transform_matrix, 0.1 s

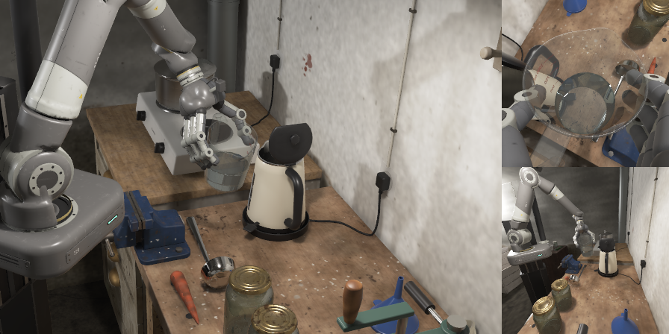R 264 433 279, 59 -14 -80, -38 -92 -12, 106, tips 0 -67 176, 30 62 178, 0 62 178, -30 58 178. Camera 904 -960 1102, -33 80 -49, 91 40 5
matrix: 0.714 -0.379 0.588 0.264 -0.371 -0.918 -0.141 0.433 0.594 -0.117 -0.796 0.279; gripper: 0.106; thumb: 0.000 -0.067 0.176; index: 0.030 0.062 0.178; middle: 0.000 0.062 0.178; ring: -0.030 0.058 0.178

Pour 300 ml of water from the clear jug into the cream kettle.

matrix: 0.761 -0.400 0.511 0.242 -0.426 -0.902 -0.072 0.481 0.489 -0.162 -0.857 0.292; gripper: 0.091; thumb: 0.000 -0.039 0.175; index: 0.030 0.047 0.178; middle: 0.000 0.048 0.178; ring: -0.030 0.044 0.177
